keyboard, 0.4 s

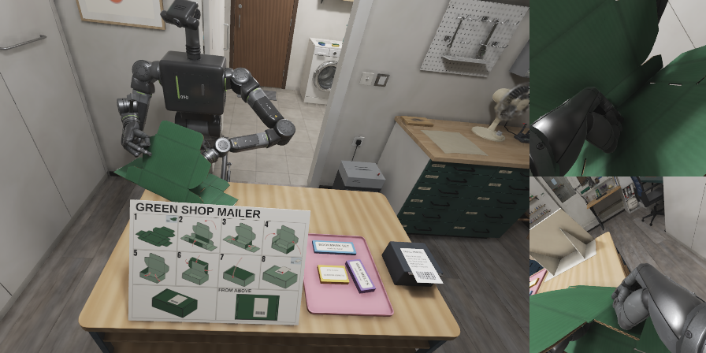R -382 584 850, 81 52 -28, -44 20 -88, 0, tips 22 44 81, 17 49 125, 6 44 74, -10 40 66, -22 39 59. L -268 693 816, -39 82 -41, 58 57 58, 0, tips 21 -44 81, 17 -50 125, 6 -44 74, -10 -40 67, -22 -38 59. Base. Camera 1564, 6 61 79, 99 -10 0

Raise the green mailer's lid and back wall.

R> a32 r6 s49 k5 e1 j7 index 0 1 1 L> index 1 2 -1
